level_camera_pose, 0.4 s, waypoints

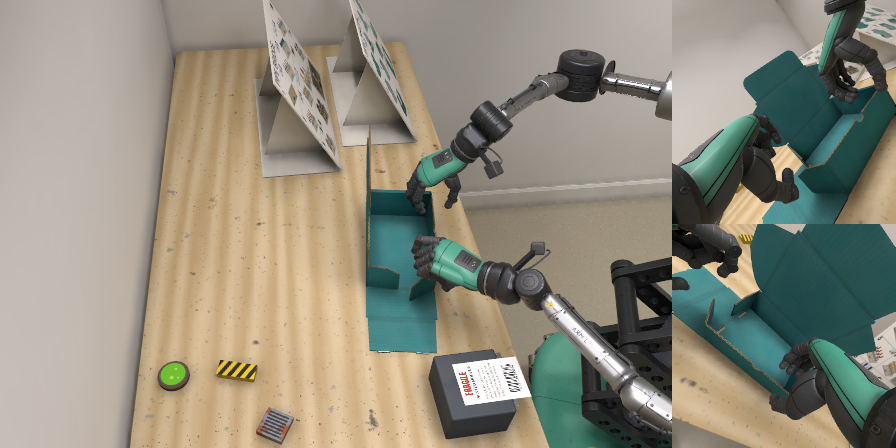R 223 904 904, 11 99 3, -99 12 -9, 40, tips 15 19 124, 21 75 125, 4 74 125, -12 75 121, -27 77 109. L 183 893 725, -46 82 33, 68 57 -47, 25, tips 16 -19 106, 16 -74 108, 7 -44 74, -10 -40 66, -21 -39 59. Base. Camera 1001, 1 73 68, 100 -2 0
R556726476511599503401512491040t500500500i500500500m500500500r500500500l500500500 L546723431454582533568557453025t500500500i500500500m500500500r500500500l500500500 B500500500

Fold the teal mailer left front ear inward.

R556731476511599503401511492032t500504500i500496500m500495500r500495500l500496500 L546723431454583533568557453025m500501501l501500500
